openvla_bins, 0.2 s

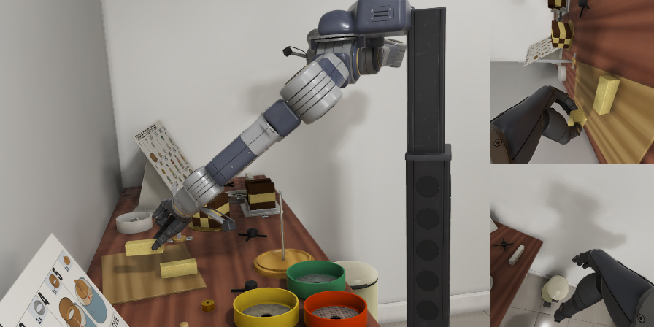R 227 -234 1918, -6 98 19, 7 -19 98, 96, tips 15 -12 123, 21 106 124, 4 106 125, -13 107 122, -28 104 102. L -208 188 1243, -65 74 17, -3 20 -98, 23, tips 15 -27 124, 23 -64 125, 7 -65 125, -10 -41 60, -22 -41 54. Base. Camera 515, -7 -98 -20

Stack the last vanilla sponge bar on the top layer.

128 128 128 128 128 128 255 128 128 128 128 128 128 128 128 128 128 128 128 128 128 128 141 106 156 126 118 124 21 128 128 128 128 128 128 128 128 128 128 128 128 128 128 128 128 128 128
